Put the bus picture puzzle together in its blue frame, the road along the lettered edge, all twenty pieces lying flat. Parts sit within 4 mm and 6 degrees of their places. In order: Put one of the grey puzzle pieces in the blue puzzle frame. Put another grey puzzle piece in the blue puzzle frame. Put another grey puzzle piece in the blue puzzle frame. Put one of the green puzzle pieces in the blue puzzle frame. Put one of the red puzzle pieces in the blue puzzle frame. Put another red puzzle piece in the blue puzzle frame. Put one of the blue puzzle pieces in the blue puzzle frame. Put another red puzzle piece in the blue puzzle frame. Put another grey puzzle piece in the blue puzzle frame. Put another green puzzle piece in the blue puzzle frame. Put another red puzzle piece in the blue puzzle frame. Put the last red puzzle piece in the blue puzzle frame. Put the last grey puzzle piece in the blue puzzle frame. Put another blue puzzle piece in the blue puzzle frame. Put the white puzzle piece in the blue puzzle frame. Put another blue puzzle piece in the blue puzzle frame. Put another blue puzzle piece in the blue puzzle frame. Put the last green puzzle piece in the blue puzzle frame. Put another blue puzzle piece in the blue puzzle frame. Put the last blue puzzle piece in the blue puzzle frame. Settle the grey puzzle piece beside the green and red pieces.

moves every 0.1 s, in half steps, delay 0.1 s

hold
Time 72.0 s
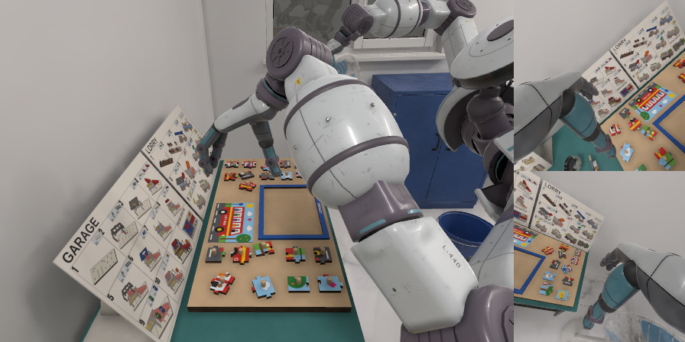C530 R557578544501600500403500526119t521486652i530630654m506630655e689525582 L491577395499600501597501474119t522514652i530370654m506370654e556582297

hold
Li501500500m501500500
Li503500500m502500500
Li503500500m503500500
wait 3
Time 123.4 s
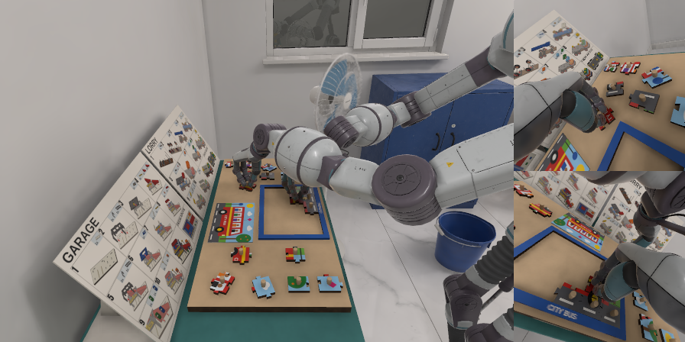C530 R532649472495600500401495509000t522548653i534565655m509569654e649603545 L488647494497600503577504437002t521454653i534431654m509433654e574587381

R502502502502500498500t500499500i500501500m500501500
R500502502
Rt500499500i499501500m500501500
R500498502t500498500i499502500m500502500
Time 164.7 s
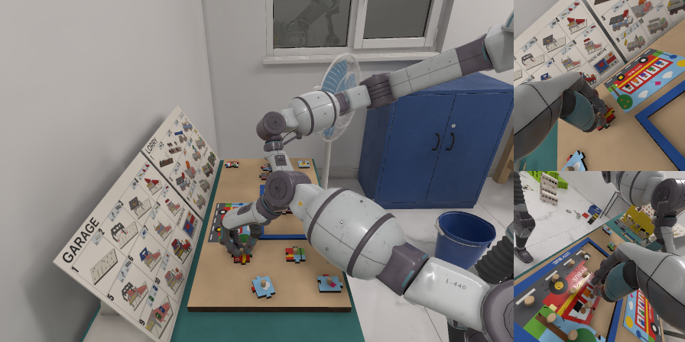C530 R520649461500600496516496401000t522548653i534567655m509568655e611581535 L485648408496600501598504483001t522454653i533434655m509432655e593603318

R502500502t500503499i500500499m500500499
R503502504t500496500i500507501m500505500 L500498500t500495498
Rt500492500i500510501m500508500 L500490500t500494498i499503499m499504499
Rt500491500i501510500m500508500 L500478500
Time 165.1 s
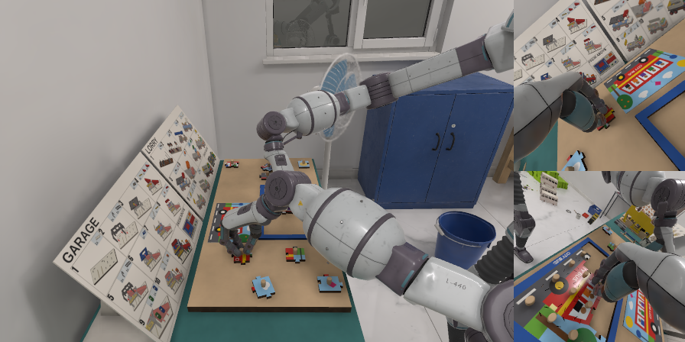C530 R520650461500600496516496401002t521547653i534569655m509570654e611581535 L485647408496600501598504483001t522454653i534434655m509432655e593603318

Rt500495500i500504499m500506500 L502464502500504500500
Rm500502500 L505456503500510500500
R500496500 L515460513502534498500e486470472
R500494498m500499500 L526472525503558495500e487462464
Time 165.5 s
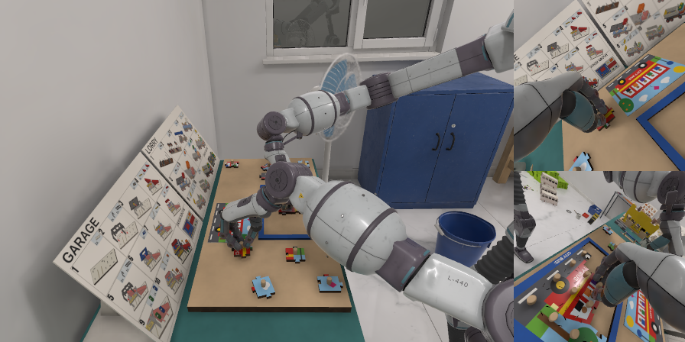C530 R521650462500600496516496401018t521539653i534577655m509578655e611581535 L486641408495600501598505480000t522454653i534435655m509433655e592601317

R500488498 L533486532503576493500
R500480500 L540496535503584493500
R499474506500502500500 L540500537504588491500
R497468515500506500500 L539500539504588491500
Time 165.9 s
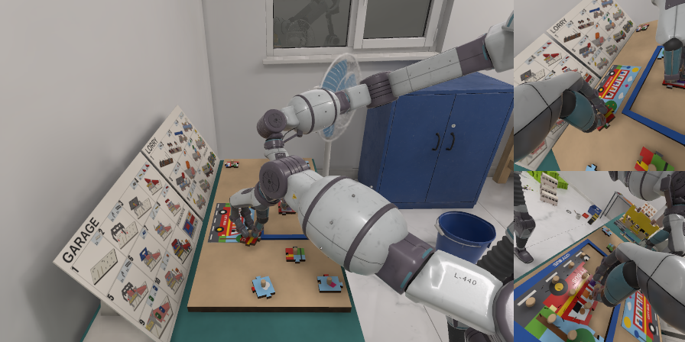C530 R521647461500600496516496401017t522539653i534577655m509577655e611580535 L493637415500600502576502435000t522454653i534435655m509433655e588593311

R492468532500510500500 L539498541502590491500
R485478564500520498500e517480533 L543500542500596490500
R475490597500530498500e529480541 L544500546498600490500
R468496623500538500500e538484545 L547500550496604491500
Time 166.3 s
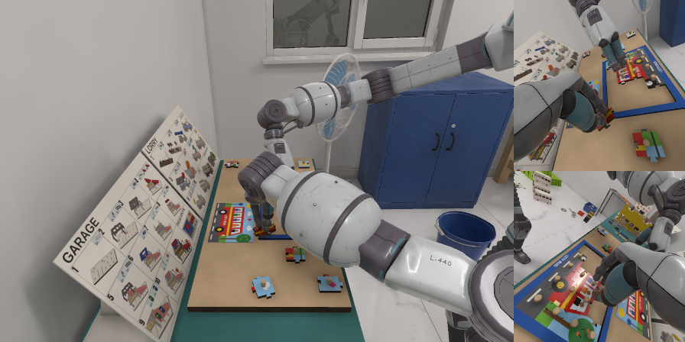C530 R519641468500600496507496400017t522539653i534577655m509577655e613577540 L502637422506600500520499402000t522454653i534435655m509433655e581587318

R468502635500542500500e540488545 L550500553496606493500
R469504637500544500500e537488539 L552500553494606493500
R469506629500540500500e531488530 L551498551491606494500
R473508606500532502500 L551496551491606496500
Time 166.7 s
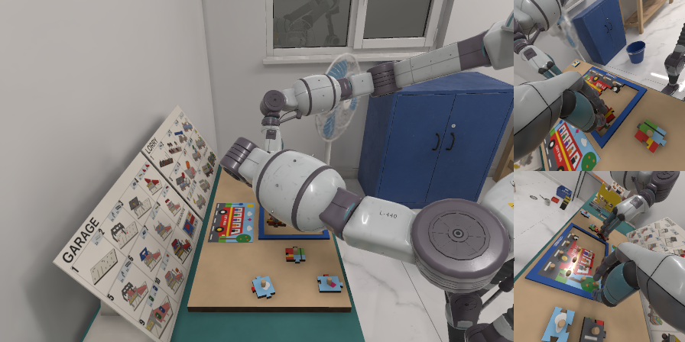C530 R512641496500600496478496403017t522539653i534577655m509577655e621574549 L512637432506600492446497416000t522454653i534435655m509433655e570582339

R483514575502524502500 L553500548491606498500
R492512538502514502500 L553500548490606500500
R496506511 L550498545490600502500e486468591
R500504500 L542506536492582502500e487460566
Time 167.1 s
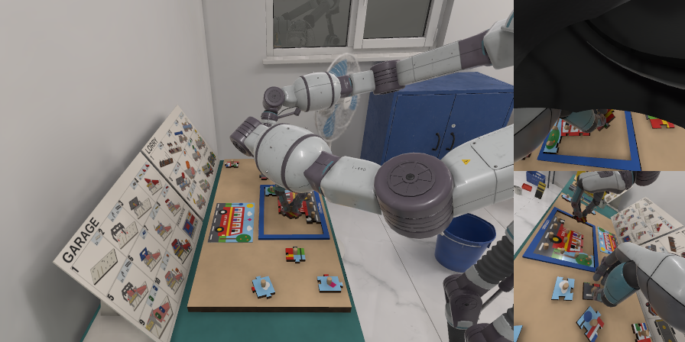C530 R508643513499600496460496408017t521539653i534577655m509577655e624573552 L523637442497599486403493477000t522454653i534435655m509433655e565575362

L531514524494558501500e484456542
L515520513496532501500e487462525
L507530505498512498500e491476516
L502528500e496486509
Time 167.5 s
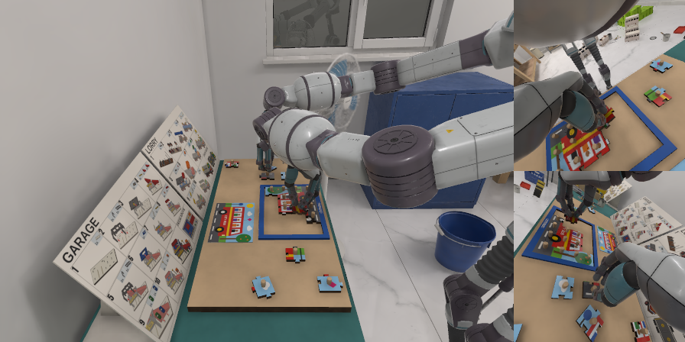C530 R508643513499600497460497408017t521539653i534577655m509577655e624573552 L529639448488598485403491522000t522454653i534435655m509433655e562567372

L498516500e497490505
Le500494502
hold
hold
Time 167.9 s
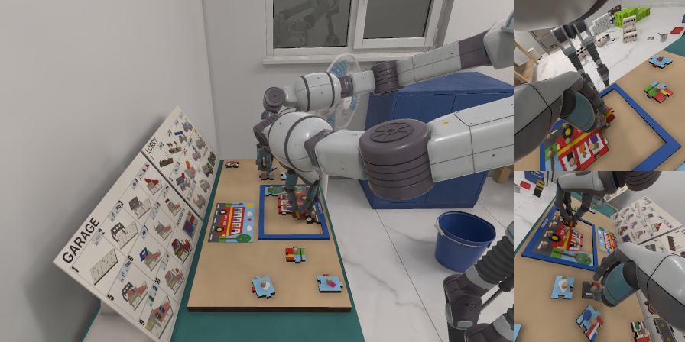C530 R508644513499600497460497408017t521539653i534577655m509577655e624573552 L529644448489598485403492523000t522454653i534435655m509433655e562565374

hold
hold
hold
hold
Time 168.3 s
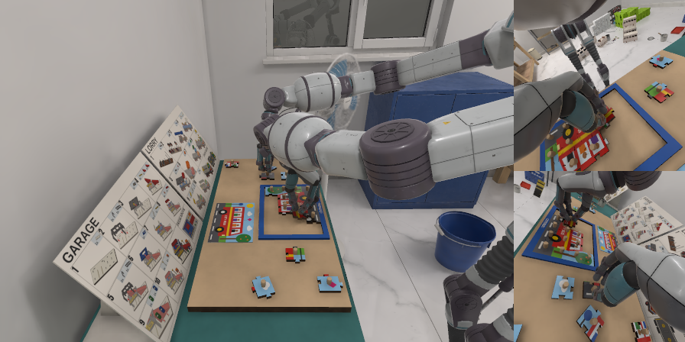C530 R508644513499600497460497408017t521539653i534577655m509577655e624573552 L529644448489598485403492523000t522454653i534435655m509433655e562565374

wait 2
R500508500 L500504500498504500500t499495499m500503498
R500514500t500501500i500498500m500498500 L500508500496508501500
R500522500t500504500i500495500m500495500 L500508502
R500522500t500504500i500495500m500495500 L500506502
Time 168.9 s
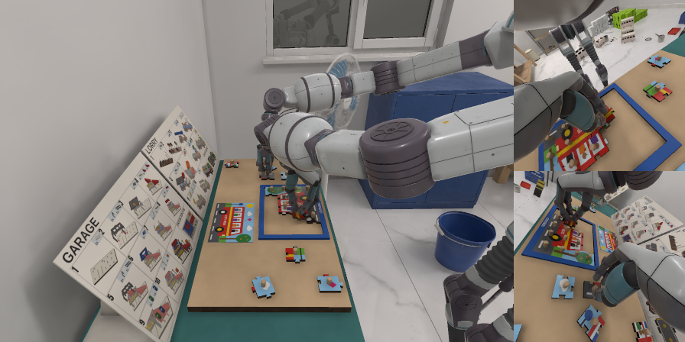C530 R508645513499600497460497408017t522539653i534576655m509577655e624574551 L529644448488598484404492526000t521454653i534435654m509433654e562565375

R500520498t500504500i500495500m500495500 L503504504
R500514498t500504500i500495500m500495500 L505502505
Rt500504500i500495500m500495500 L505502505
R500502502t500504500i500494500m500494500 L502504502502500498500
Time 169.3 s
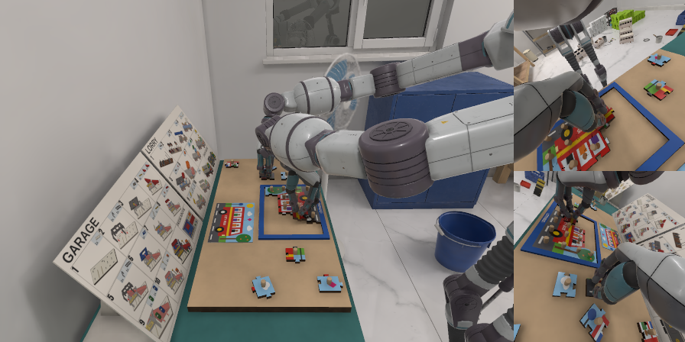C530 R508649513499600497460497408005t522544653i534570655m509570655e624576550 L530645449488598483404492526000t521454653i534435654m509433654e562566376

Rt500501499i499499499m500499499 L500506498507500493500
Rt500505498i499498498m499498498 L494508493512500487500
Rt500506498 L492512489517500482500
Ri499497499m500498499 L492512491520500480500
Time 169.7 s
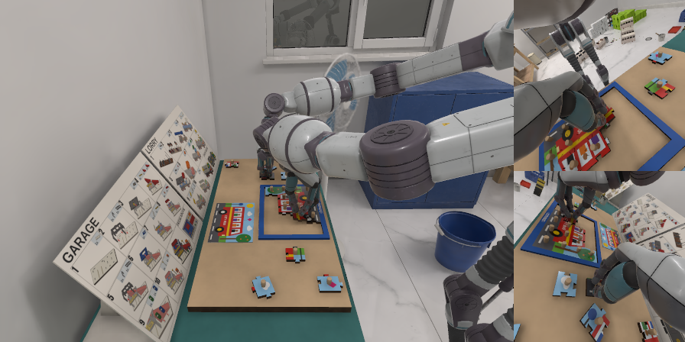C530 R508649513499600497460497408001t522546653i534568654m509567654e624576550 L529646448492599488404496526000t522454653i534435654m509433654e563567375

L495506495514500487500
hold
L500500500
L500500500500500500500
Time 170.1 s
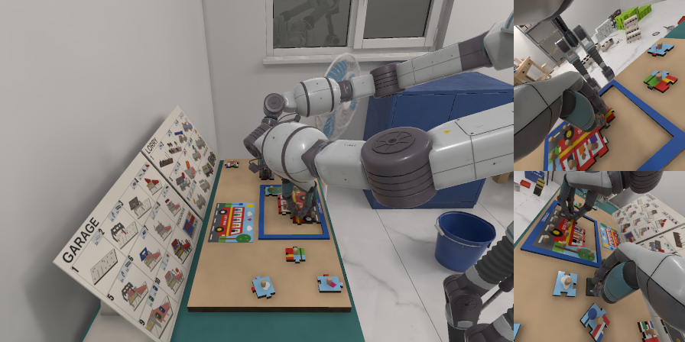C530 R508649513499600497460497408000t522547653i534568654m509567654e624576550 L529648447502600497404503526000t521454653i534435654m509433654e563569373

hold
hold
L500502502502500498500t499496499m500501500
L503502504t500499500i500501500
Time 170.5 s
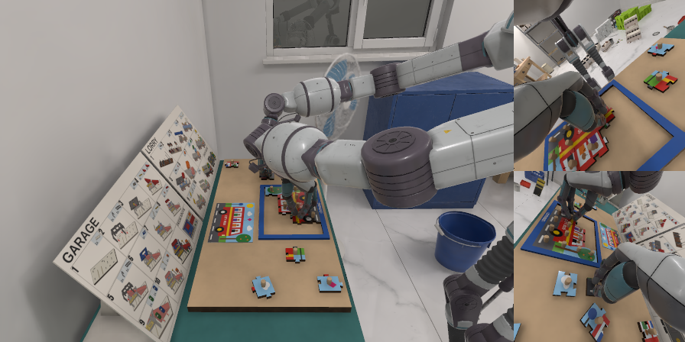C530 R508649513499600497460497408000t522547653i534568654m509567654e624576550 L529648447502600497404503526000t521454653i534435654m509433654e563569373

Lt500501500i500499500m500500499
R500498500 L502502502m500499500
R500490500 Lt500501500i500499500
R500478500 L500500502i500499500m500498500
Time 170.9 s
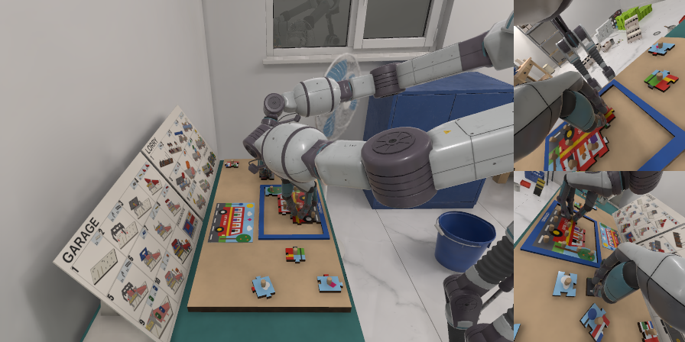C530 R508649513499600497460497408000t522547653i534568654m509567654e624576550 L529648448503600498404503526002t522456654i534434655m509433654e563569373

R502462498500502498500 L500496502t500503500i500497500m500496500
R506452489498506498500e510478520 L500494502t500507500i501489501m500493500
R517456462498520498500e529482531 L500484500t500507499i501487500m500493500e493484497
R530470435495536497500e546490537 L500476498t500503499i499493499m500495500e488474492
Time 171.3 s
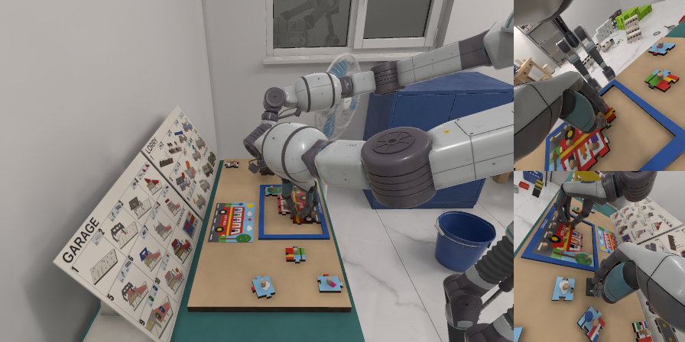C530 R508642512499600497458497409000t522547653i534568654m509567654e625573553 L529648448503600498404503526010t522459654i534429655m509428654e563569374

R536486417493546497500 L496468493500498500500t500499500i499499499e487468484
R539496412493552497500 L495466485500494500500i499502500e487474476
R541500410493552497500e545514519 L488470472502486500500e490482461
R542502408492552500500e547548501 L477482449502476498500e494494442
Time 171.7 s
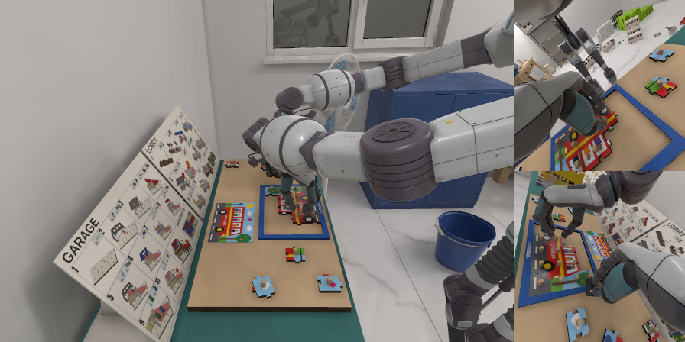C530 R515638496500600494432496427000t522547653i534568654m509567654e634571560 L528641447503600498403503524018t522462653i534422654m509423654e561563370

R542502406492552502500e547582480 L469494431502468498500e497502427
R542502404492552502500e543598463 L463498418500462500500e501504414
R542500406492552502500e534590454 L459498410500456500500e505502407
R545502401494556501500 L458498403502452500500e511502402
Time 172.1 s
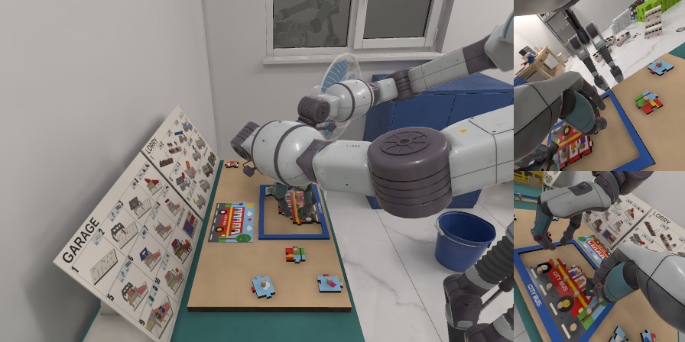C530 R524638476498599489410493458000t522547653i534568654m509567654e644585556 L523639434503600499400503503017t522461653i533423655m509423654e560563356

R547502392495562503500 L454500393502448500500e517502394
R552502383495566503500 L450502386502446502500e521502392
R553502381495566505500 L449504382502444500500e525502395
R549502388495562505500 L450502384500444500500e533506401
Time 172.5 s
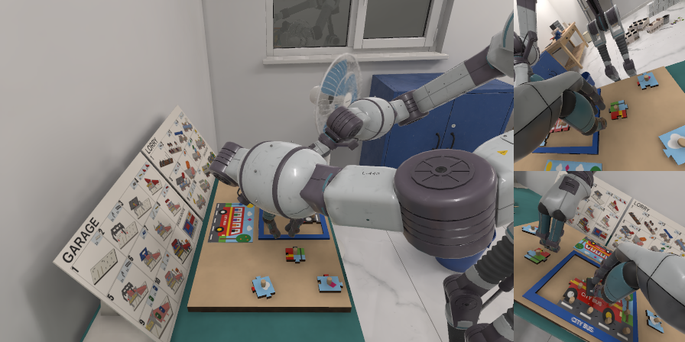C530 R534638454491598485400491501000t522547653i534568654m509567654e647605542 L512639412503600501406503466017t522461653i533423655m509423654e563563334

R541510410497550505500 L450502386500444502500e536510409
R528518439500534502500 L454508395500448502500e535508421
R514528471502518502500 L462512416500460502500e527504441
R504534491 L477514446500474502500e519504463
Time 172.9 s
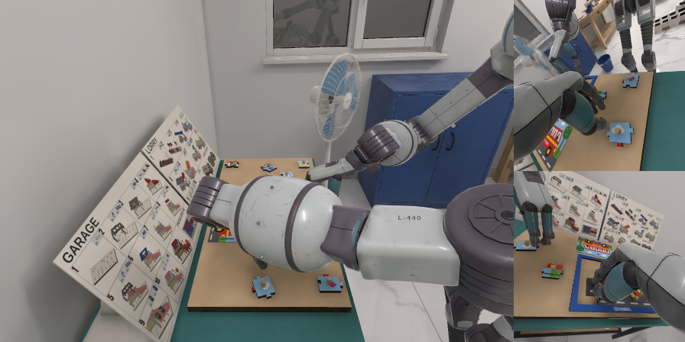C530 R542639435482597486408488537000t522547653i534568654m509567654e647621519 L502639387503600502428503431017t522461653i533423655m509423654e570564315

R500528500 L489512476500486502500e511502482
R500516500502500500500 L494504493e505500493
hold
hold
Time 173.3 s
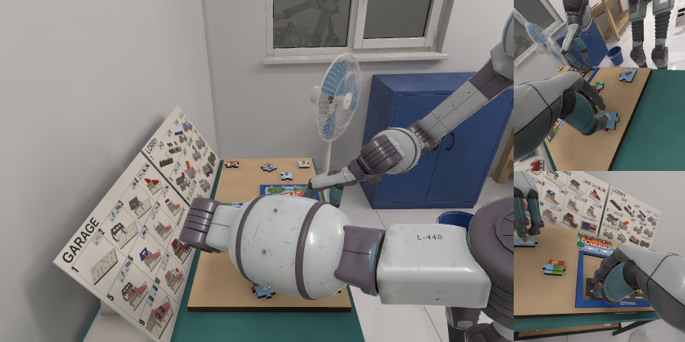C530 R542644434481597487409487539000t522547653i534568654m509567654e649623517 L498642380501600503437503422017t522461653i533423655m509423654e572565310

R498498500 L500498500
hold
hold
hold
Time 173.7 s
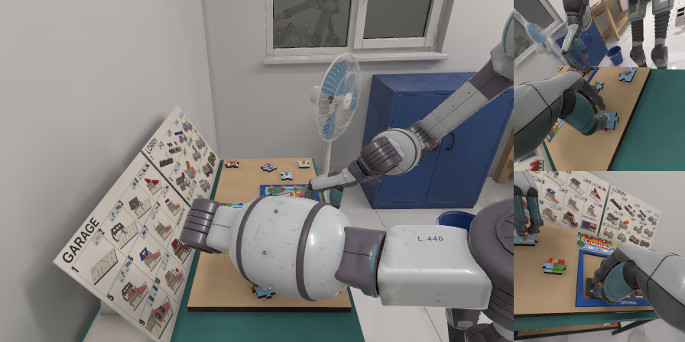C530 R542645434481597488409487539000t522547653i534568654m509567654e649623517 L498642380501600503437503423017t522461653i533423655m509423654e572565310

hold
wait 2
R500504500 L500508500
R500508502 L498514500t500498500i500502500m500501500
R500510502498500502500 L500522500t500494500i500505500m500504500
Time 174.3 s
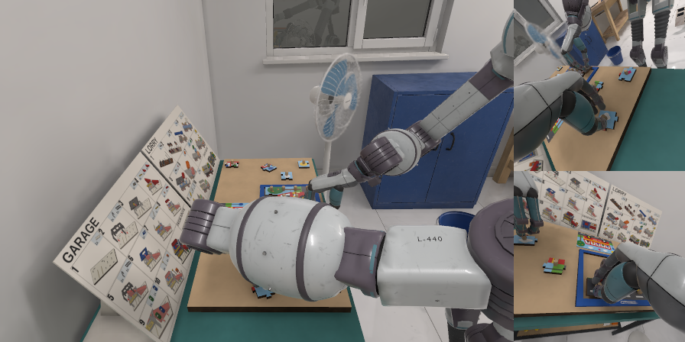C530 R542645434481597488409487539000t522547653i534568654m509567654e649623517 L498643380501600503437503423017t522461653i533423655m509423654e572565310

R500506502 L500522500i500505500m500504500
R505504503500500500500 L500520500t500495500i500505500m500504500
R507502505 L500514500t500495500i500505500m500505500
R505502503 Lt500495500i500505500
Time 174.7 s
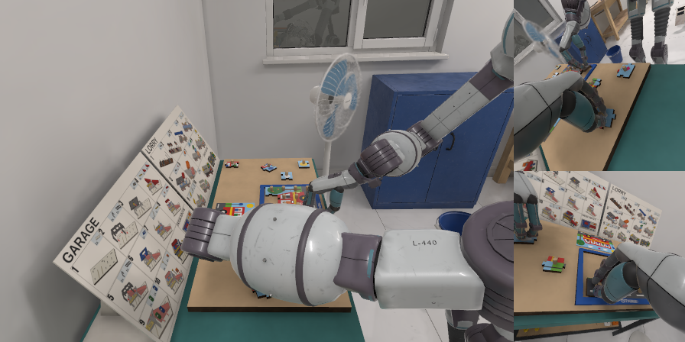C530 R543647434481597488409487539000t522547653i534568654m509567654e650624517 L498647380501600503437503423006t522455654i534429655m509428654e572567312

R502504502502500498500 L500502500t500497500i500506500m500505500
R498508498507500493500 Lt500497498i500501499m500501499
R494510493512500487500 Lt500494497i499502498m500502498
R490512492517500482500
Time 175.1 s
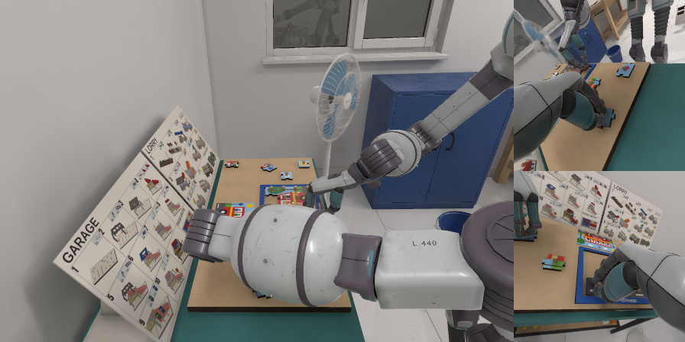C530 R543647434484598490408489539000t522547653i534568655m509567654e649624517 L498648380501600503437503423001t522453653i534433655m509430654e572568312

R490510490520500480500 Lt500493498i499503499m500503499
R494504493515500485500t500502499i499497499
hold
Rt500503499
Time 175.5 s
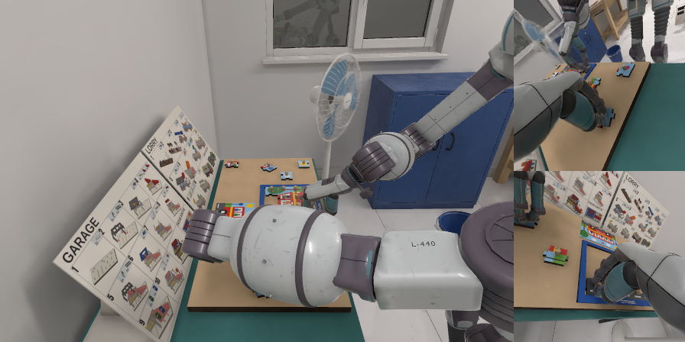C530 R542649433495600501408495538000t522547653i534568655m509567654e640623510 L498648380501600503437503423000t522452653i534432654m509430654e572568312

hold
hold
Rt500504499
hold
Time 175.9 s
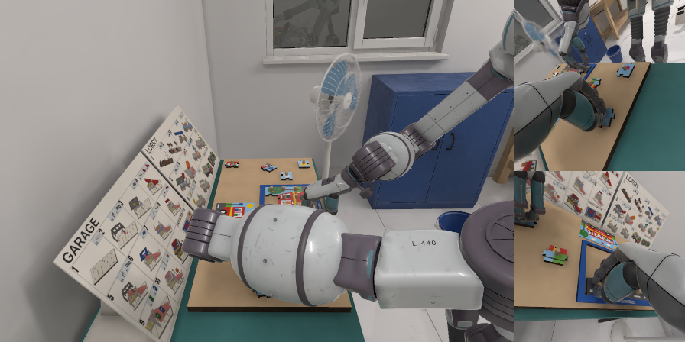C530 R542649433495600501408495538000t522547653i534568655m509567654e640623510 L498648380501600503437503423000t522452653i534432654m509430654e572568312

hold
R500502502
Rt500501500i500499500m500501500
R500502502t500496500i500505500m500506500
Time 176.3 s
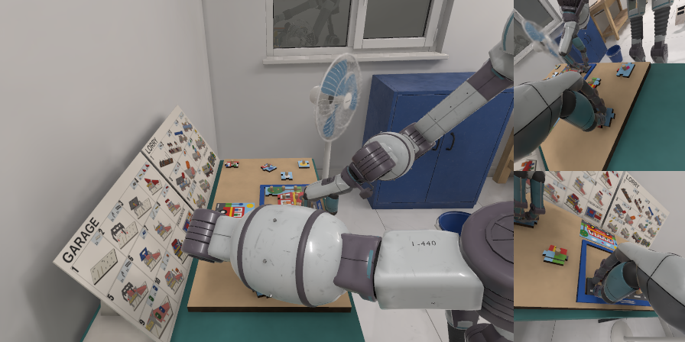C530 R542649433495600501408495538000t522547653i534568655m509567654e640623510 L498648380501600503437503423000t522452653i534432654m509430654e572568312

R500502502t500493500i500509500m500509500
Rt500492500m500509500
Rt500495501
R500496500i500501500m500502501
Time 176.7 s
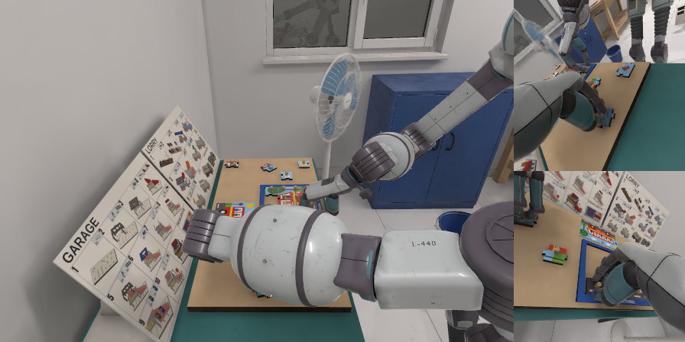C530 R542650434495600501408495538016t521540653i534577655m509576654e640623510 L498648380501600503437503423000t522452653i534432654m509430654e572568312

R500494500
R500486500
R500476500
R493464507
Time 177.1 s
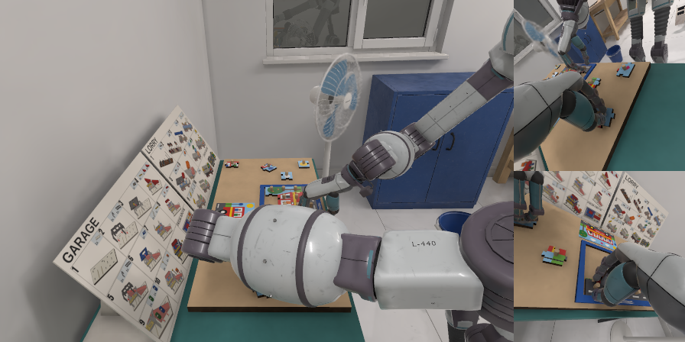C530 R542647434495600501408495538018t521539654i534577655m509577655e640623510 L498648380501600503437503423000t522452653i534432654m509430654e572568312

R486462521500498498500 L500498500
R466472552500496498500e485474536 L500490500
R445486583500494498500e491466555 L500478500
R431494604500494500500e495460564 L499464504500496498500
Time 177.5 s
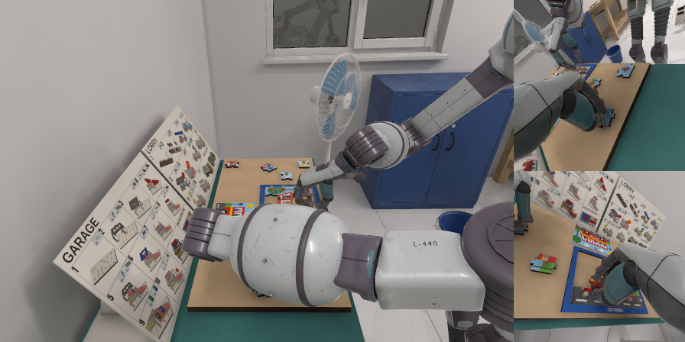C530 R537641441496600501407495536018t521539654i534577655m509577655e637620514 L498646380501600503437503423000t522452653i534432654m509430654e572567312

R425498613500494500500 L501456514502490498500
R422500618500492500500 L506462540504466499500e512490467
R424500616498492500500 L510472567504442499500
R430500606498494500500 L511486585506426499500
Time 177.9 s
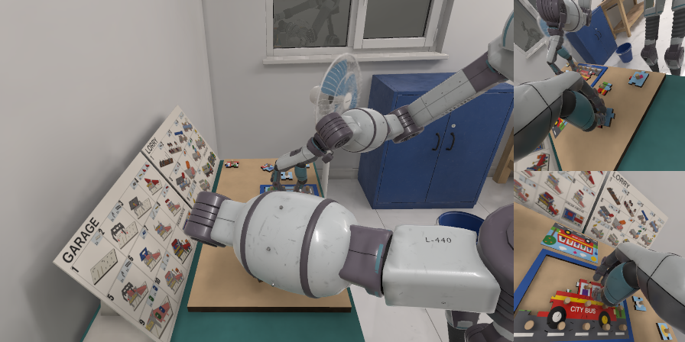C530 R521641465497600502405496531018t521539654i534577655m509577655e636611526 L499638386502600504451504413000t522452653i534432654m509430654e573565308

R436500599500494502500 L513496593506418501500
R444500587500494502500e492470532 L512500587506422501500e526496456
R453498571e491472526 L511498573509436502500e514482467
R461500559498496502500 L510498561509446504500e508484478
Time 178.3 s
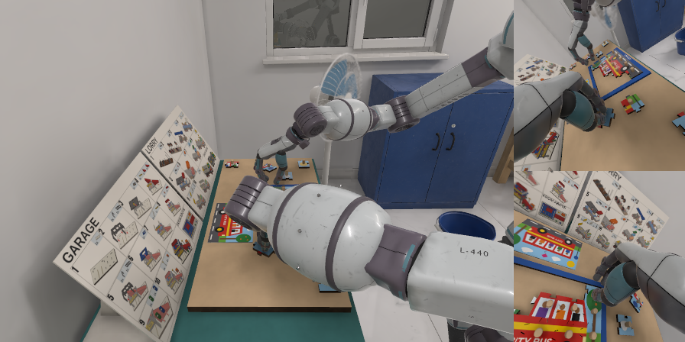C530 R508640484497600501404497527018t521539654i534577655m509577655e635604534 L501637404499600507504507400000t522452653i534432654m509430654e579566299

R464502552 L512502557507450503500e505492487
R464500552500496500500 L510500557505450503500e505508497
R466502552 L509502555505452505500e507526505
R466500552500498502500 L509502555505454505500e507532513
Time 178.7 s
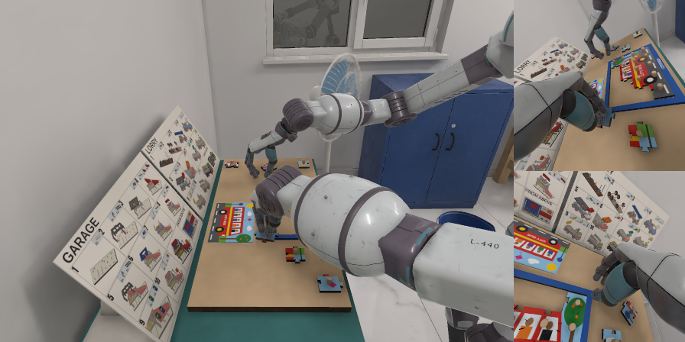C530 R501641496497600501403497524018t521539654i534577655m509577655e632600537 L503637416495599509540510409000t522452653i534432654m509430654e579563297

R467500550500498502500 L507500556503454505500
R465496550500496502500 L508498558503452505500
R463500557500496500500 L509502564503446505500
R457502568500496500500 L509502576501438506500
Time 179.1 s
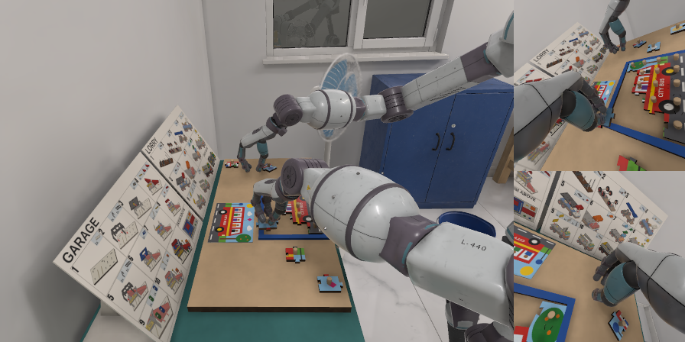C530 R493640507497600501402497522018t521539654i534577655m509577655e630596539 L504637428490599509568513428000t522452653i534432654m509430654e580571301

R450500576500496500500 L509500584500430508500
R445502583500494502500 L511498592500424508500e492580630
R442506585500494502500 L512502600500418508500e469544655
R444506585500496502500 L513500603498416511500e446496674
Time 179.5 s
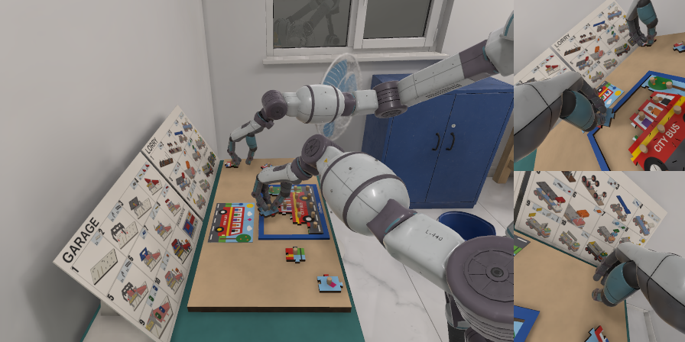C530 R483641523497600501402497518018t521539654i534577655m509577655e624591539 L506637445485599504594516471000t522452653i534432654m509430654e580589321

R455506568500496500500 L513498602494418511500e440462686
R467510550 L509498596494422509500e450446694
R477510535500498502500 L510500588493428506500e468444692
R488508519 L509504576493436506500e495462677
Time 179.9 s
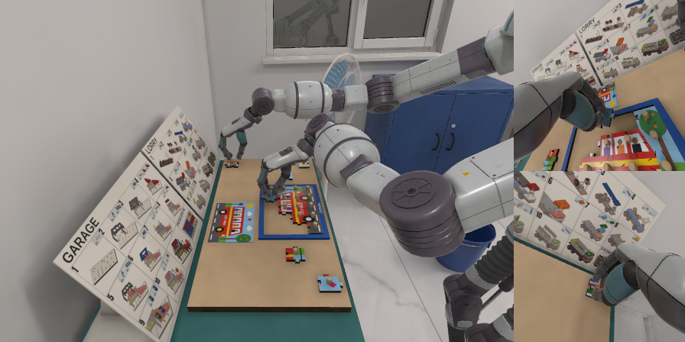C530 R474643537498600500401498515018t521539654i534577655m509577655e615585536 L508637465480598493594521527000t522452653i534432654m509430654e570584358

R495504505 L508512560493450506500e517488643
L507524533495472503500
L502528510
L498524498
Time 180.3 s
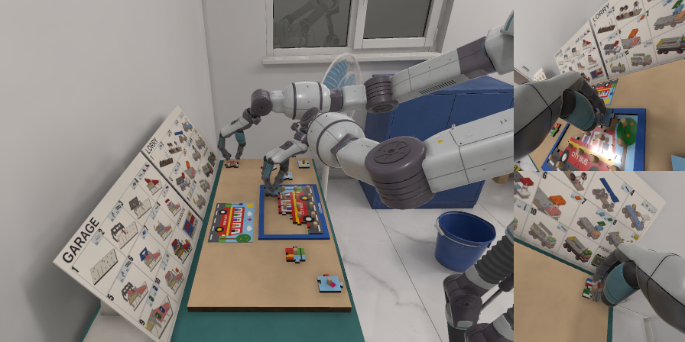C530 R473644539497600500401497515018t521539654i534577655m509577655e614584534 L510641475482597484581524553000t522452653i534432654m509430654e571580386

L500516500500500500500
L502510502
hold
hold
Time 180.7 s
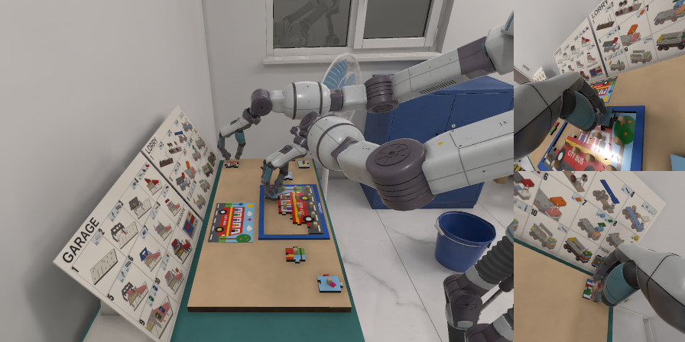C530 R472644538497600501401497515018t521539654i534577655m509577655e614584535 L510644475482597484581524553000t522452653i534432654m509430654e572582388

hold
hold
hold
hold
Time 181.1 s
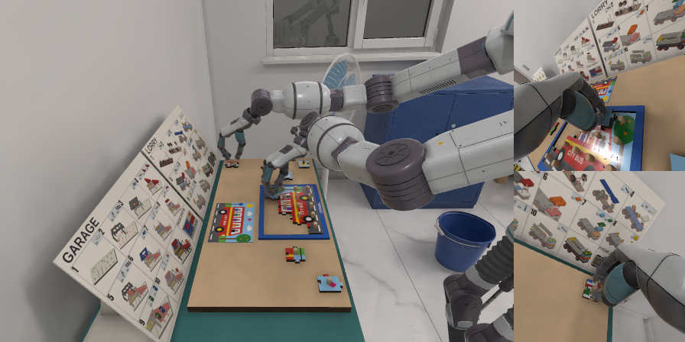C530 R472644538497600501401497515018t521539654i534577655m509577655e614584535 L510644475481597484581524553000t522452653i534432654m509430654e573582388

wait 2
L500504500
L500506500500498502500
L500508502
L500506502
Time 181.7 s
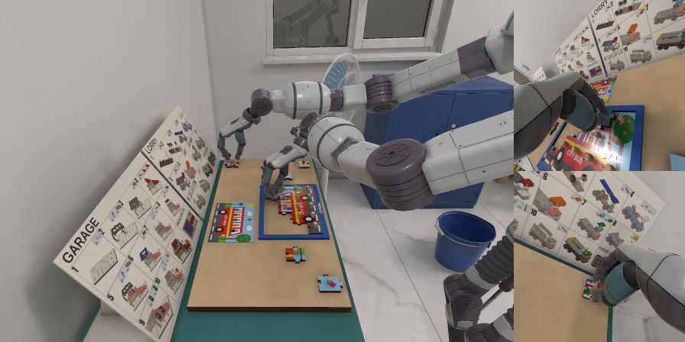C530 R472644538497600500401497515018t521539654i534577655m509577655e614584535 L510645475481597484581525553000t522452653i534432654m509430654e573582388

L505504503
L507502505
R500506500 L505502505
R500514500500498500500t500503500i500498500m500497500 L503502504502500498500
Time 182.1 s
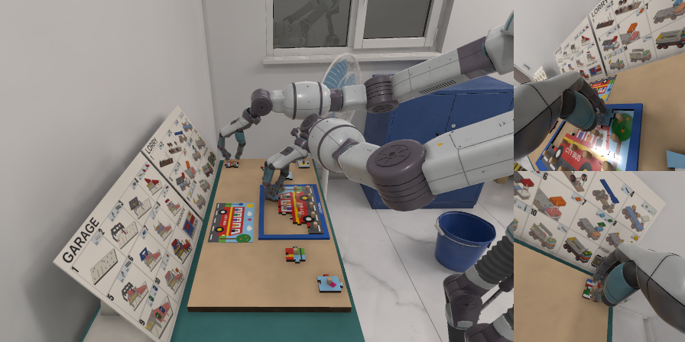C530 R472644538497600500401497515018t521539654i534577655m509577655e614584535 L511646475481597484581525554000t522452653i534432654m509430654e573583389

R500522500t500507500i500495500m500494500 L498506498507500493500
R498522500i500495500m500494500 L493506495512500487500
R500518500t500506500i500494500m500494500 L488508492516500480500
R500512500t500505500i500494500m500494500 L488510492520502478500e493504467
